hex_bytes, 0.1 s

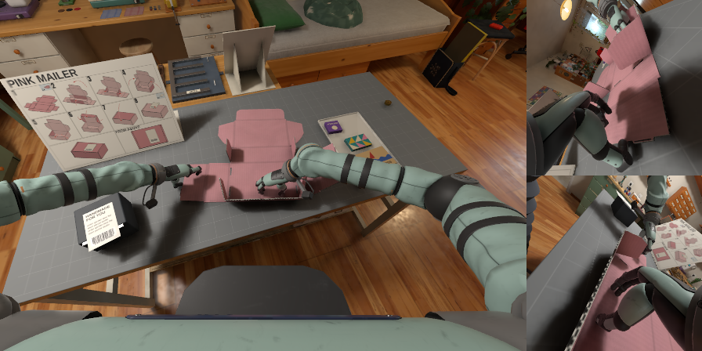R 28 611 332, 0 100 0, -99 0 14, 44, tips 13 11 104, 17 70 105, 4 67 105. L -245 613 382, 9 96 25, -83 21 -52, 33, tips 12 -8 91, 13 -70 91, 5 -37 62. Base. Head 0 55. Camera 625, 0 84 55, 100 0 0

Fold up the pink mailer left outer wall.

8017FB7FE8008008006CB8008008008008008008008008007EB83983F8008008009A3800800800800800800800800800800800800800800
